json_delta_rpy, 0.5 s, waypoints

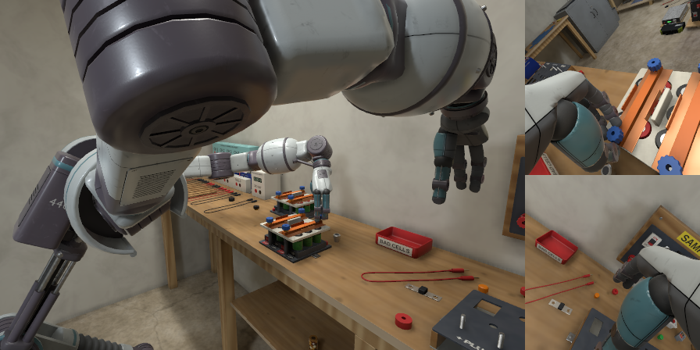R 584 -637 311, 0 0 -100, 100 0 0, 119, tips 21 -14 152, 30 130 154, 6 130 155. L 701 -196 111, 0 0 -100, 62 78 0, 16, tips 15 -39 152, 34 -81 155, 8 -70 152. Base. Camera -54 -834 464, 60 77 -20, 78 -62 -3

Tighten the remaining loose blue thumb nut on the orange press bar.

{"right": {"position": {"x": -1.3, "y": 0.5, "z": 0.9}, "index": {"index_x": 0.0, "index_y": -0.1, "index_z": 0.0}, "middle": {"middle_x": 0.0, "middle_y": -0.1, "middle_z": 0.0}}, "left": {"position": {"x": -3.0, "y": 1.6, "z": 0.9}, "rotation": {"roll": 0.3, "pitch": -0.1, "yaw": 0.0}, "grip": 0.34, "thumb": {"thumb_x": 4.6, "thumb_y": 10.9, "thumb_z": 1.0}, "index": {"index_x": -0.1, "index_y": -7.5, "index_z": -0.7}, "middle": {"middle_x": 0.9, "middle_y": -18.1, "middle_z": 2.0}}}
